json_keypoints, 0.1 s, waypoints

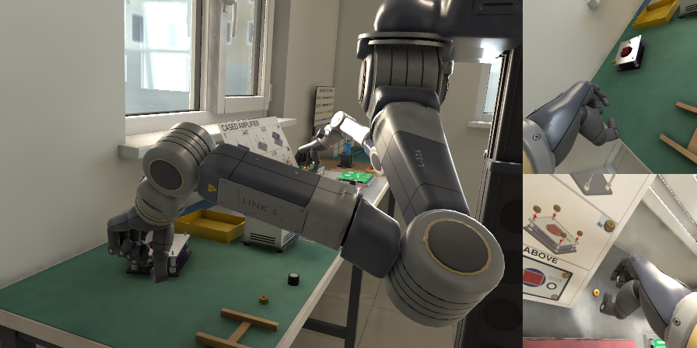R 480 -651 64, 9 -1 -100, 97 -22 9, 14, tips 17 26 106, 17 67 108, 6 44 74, -10 40 66, -21 39 59. L 389 385 95, 7 -3 -100, -86 50 -7, 14, tips 17 -26 106, 17 -68 108, 6 -44 74, -10 -40 66, -21 -40 59. Base. Camera 6 882 386, 38 -90 -21, -92 -40 5
{"right": {"points": [469.0, -650.2, 183.1, 463.5, -647.3, 62.1, 496.6, -654.9, 65.2], "thumb": [16.9, 26.1, 106.1], "index": [17.3, 66.9, 107.6], "middle": [6.0, 43.6, 74.0], "ring": [-10.4, 40.0, 65.9], "little": [-21.5, 39.3, 59.5]}, "left": {"points": [381.3, 388.5, 215.1, 374.6, 394.0, 94.2, 404.0, 376.8, 96.6], "thumb": [17.4, -26.5, 106.2], "index": [17.1, -67.8, 108.0], "middle": [6.2, -43.5, 73.8], "ring": [-9.7, -40.2, 65.9], "little": [-21.1, -39.6, 58.7]}, "base": [0.0, 0.0, 0.000]}

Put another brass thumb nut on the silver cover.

{"right": {"points": [472.1, -653.1, 151.3, 467.3, -651.2, 30.3, 499.2, -658.6, 33.4], "thumb": [16.9, 26.1, 107.1], "index": [17.2, 67.9, 107.6], "middle": [5.9, 43.7, 74.1], "ring": [-9.4, 40.0, 65.9], "little": [-21.2, 38.5, 59.0]}, "left": {"points": [364.1, 407.7, 216.9, 356.7, 414.9, 96.0, 385.8, 395.0, 98.2], "thumb": [16.7, -25.8, 106.2], "index": [17.0, -68.3, 107.3], "middle": [6.2, -43.8, 73.3], "little": [-21.2, -38.6, 59.5]}, "base": [-0.2, 0.1, 0.000]}
